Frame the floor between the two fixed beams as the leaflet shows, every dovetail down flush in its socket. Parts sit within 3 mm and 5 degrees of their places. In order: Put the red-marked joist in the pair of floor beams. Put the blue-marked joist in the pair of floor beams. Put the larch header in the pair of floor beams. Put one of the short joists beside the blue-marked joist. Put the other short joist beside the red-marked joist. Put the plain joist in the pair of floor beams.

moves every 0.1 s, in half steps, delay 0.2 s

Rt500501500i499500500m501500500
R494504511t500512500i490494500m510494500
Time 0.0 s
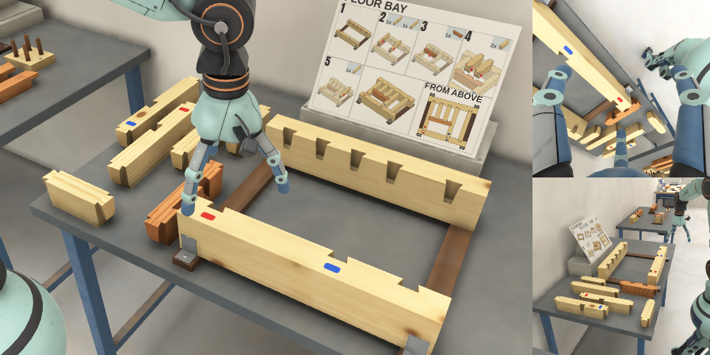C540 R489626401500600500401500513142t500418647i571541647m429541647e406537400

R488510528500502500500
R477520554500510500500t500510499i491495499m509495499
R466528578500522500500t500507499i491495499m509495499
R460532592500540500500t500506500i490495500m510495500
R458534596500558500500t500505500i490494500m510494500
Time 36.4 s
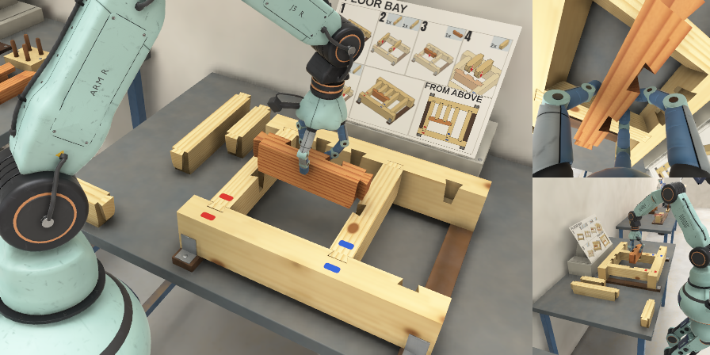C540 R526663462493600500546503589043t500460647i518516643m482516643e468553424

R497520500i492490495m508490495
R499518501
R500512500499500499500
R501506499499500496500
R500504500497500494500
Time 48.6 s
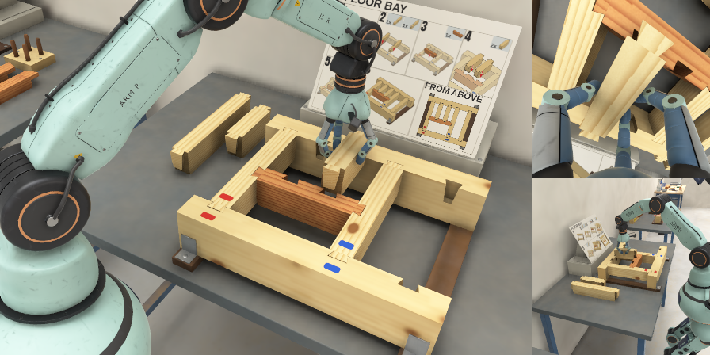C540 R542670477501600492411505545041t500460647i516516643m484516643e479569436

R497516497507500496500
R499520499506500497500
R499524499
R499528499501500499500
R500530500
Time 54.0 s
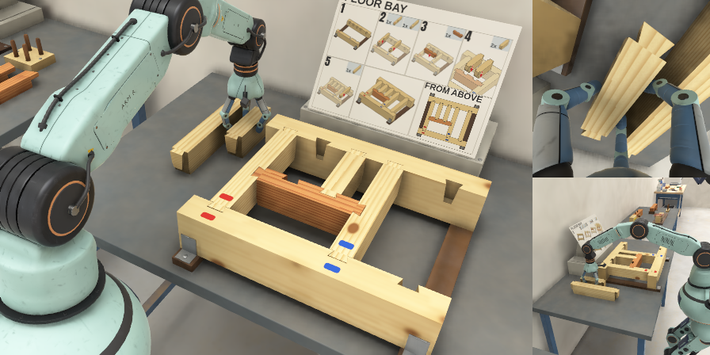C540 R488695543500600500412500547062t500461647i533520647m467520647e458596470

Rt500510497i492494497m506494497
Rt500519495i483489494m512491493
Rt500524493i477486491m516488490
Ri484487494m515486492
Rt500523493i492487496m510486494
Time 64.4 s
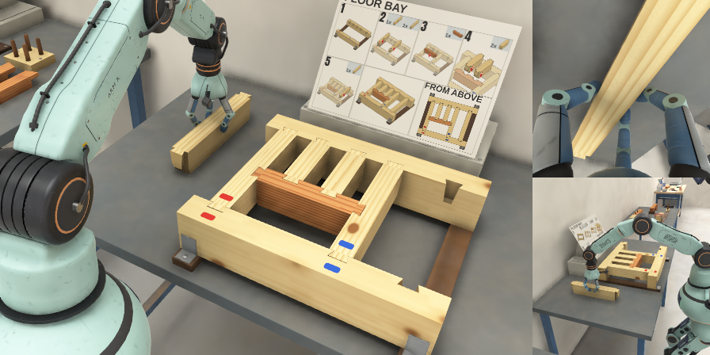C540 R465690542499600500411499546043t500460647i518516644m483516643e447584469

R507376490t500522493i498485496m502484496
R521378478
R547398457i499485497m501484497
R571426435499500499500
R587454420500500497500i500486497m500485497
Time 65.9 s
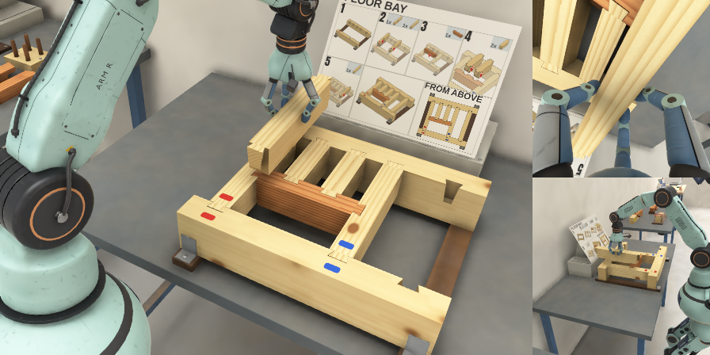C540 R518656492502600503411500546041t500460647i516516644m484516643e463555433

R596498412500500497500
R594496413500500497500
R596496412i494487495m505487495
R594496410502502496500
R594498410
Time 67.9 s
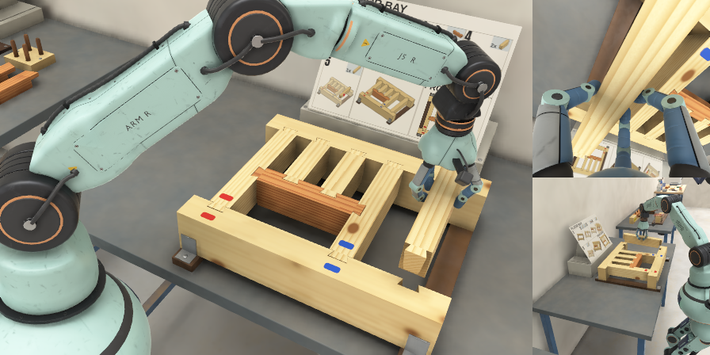C540 R580659434506600505411503546040t500460647i515516643m484516643e495573413

R501522501
R499522499
R500520500
R500518500
R500516500
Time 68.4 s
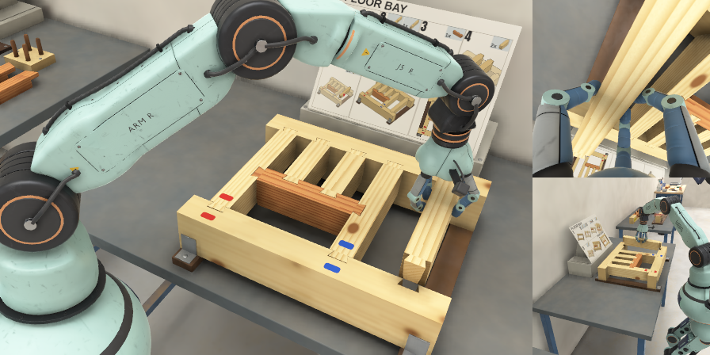C540 R581666435506600504411504546040t500460647i515516643m485516643e497575414

R499512499
R499506499497500500500
R500506500496500501500
R501508501494500503500
R501508501493500504500
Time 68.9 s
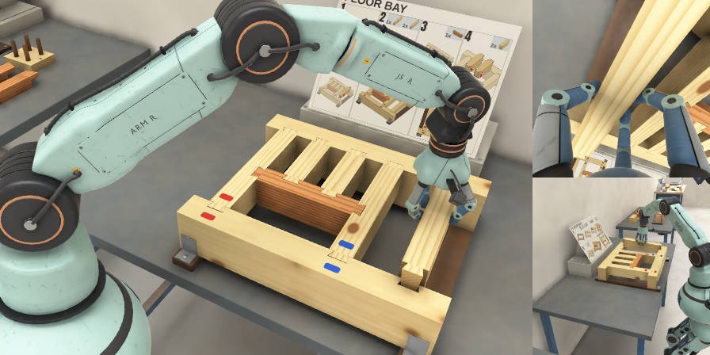C540 R581670435506600503411504546040t500460647i515516643m485516643e498577414

R500504503494500503500
R499502501496500501500
hold
hold
hold
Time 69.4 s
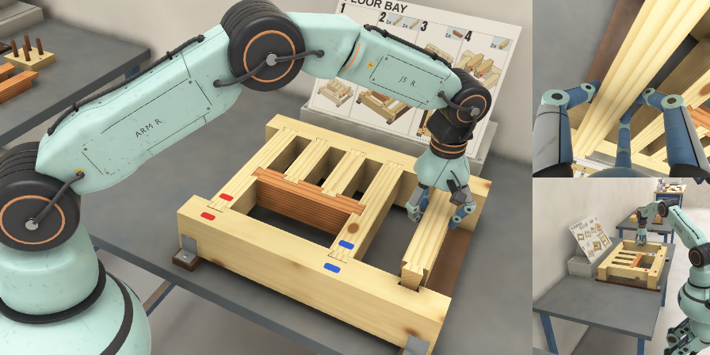C540 R581672435503600498411504546040t500460647i515516643m485516643e499580416

hold
R501508501
R503520500
R503528500
R500528500
R499526501500500500500
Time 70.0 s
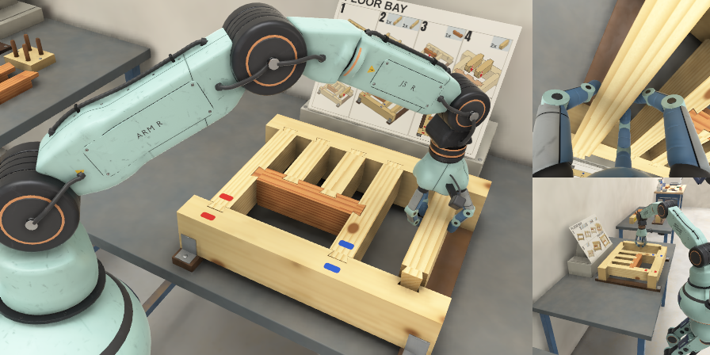C540 R581676435503600498411504546040t500460647i515516643m485516643e500582416

R500524500
R501522501
R499524501
R499524501
hold
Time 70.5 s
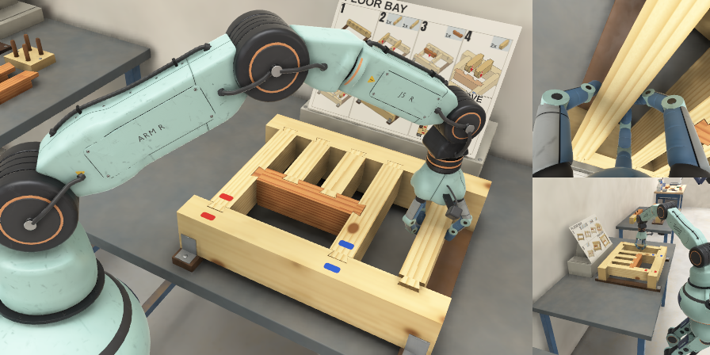C540 R581683435503600498411504546039t500460646i513516642m486516642e502585416

hold
hold
hold
R500500500501500501500t500518495i496494498m504494498
R500498500t500508498i508501502m492501502
Rt500495500i521508504m479508504
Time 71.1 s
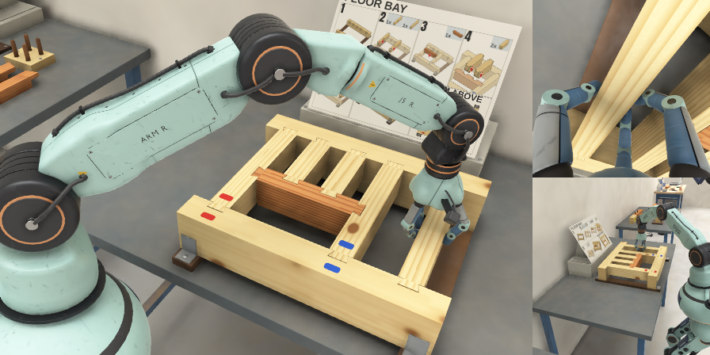C540 R581683435503600498411504546039t500461646i513517642m486517642e502585416

Rt500491500i526511504m475510504
Rt500490501i525506503m475506503
Rt500494500i513501501m487502501
Rt500498500m495499500
R500498500i500499500
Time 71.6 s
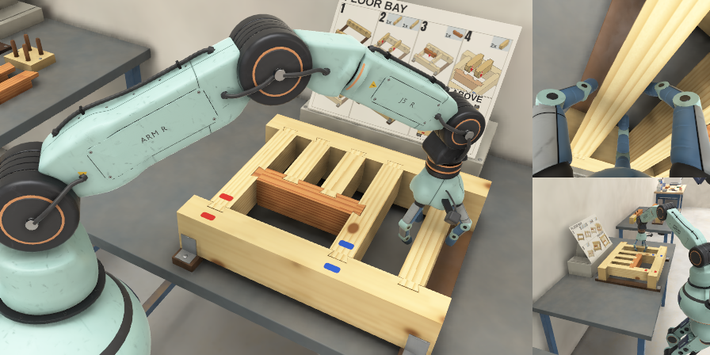C540 R581683435503600498411503546082t500451647i542525647m458525647e502585416

R500486500t500501500
R500468500t500495500i504503500m496502500
R499442499t500483500i515509500m485508500
R493420498t500473500i524514500m476514500
R476406495t500473500i524513500m476514500
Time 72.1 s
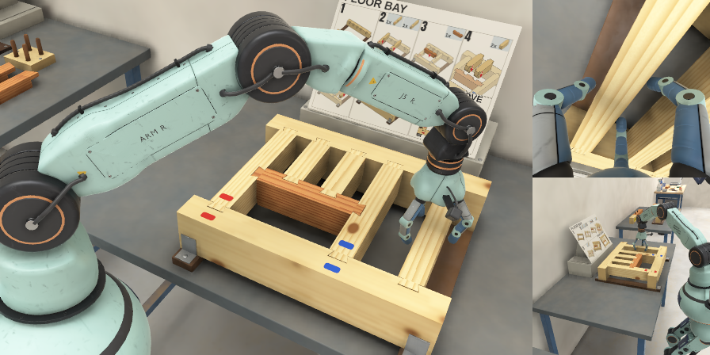C540 R581676435503600498411503546094t500444647i547528647m453527647e500582416

R455406487t500484499
R436418480i506503499
R426438479
R437460482
R457478488
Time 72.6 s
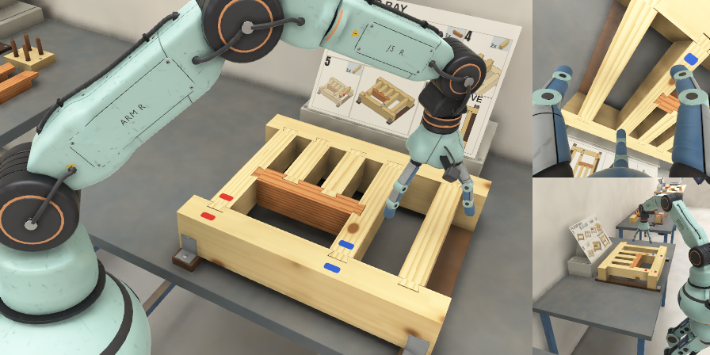C540 R570655432504600499411504546142t500418647i571541647m429541647e486562413

R478492493
hold
R500500500
hold
hold
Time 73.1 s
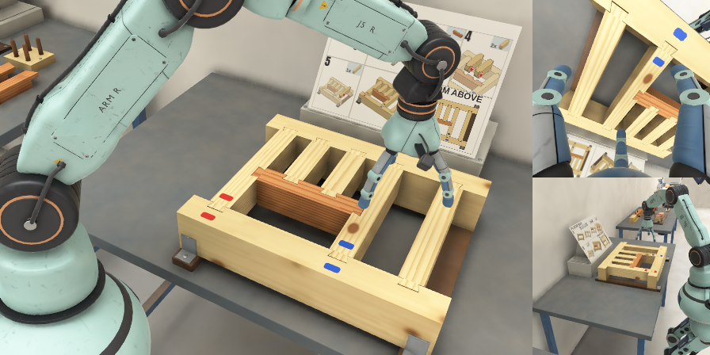C540 R562650430503600498411503546142t500418646i571541647m429541647e481557412

hold
hold
hold
hold
hold
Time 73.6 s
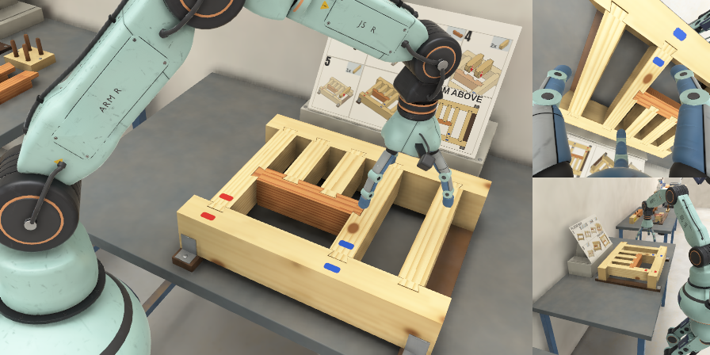C540 R562650430503600498411503546142t500418646i571541647m429541647e481557412

hold
hold
hold
hold
hold
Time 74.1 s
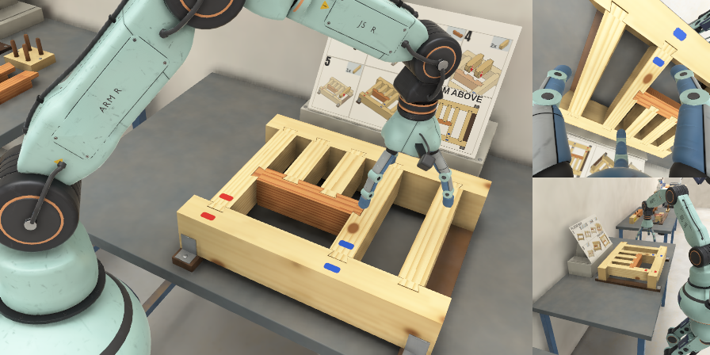C540 R562650430503600498411503546142t500418646i571541647m429541647e481557412

done
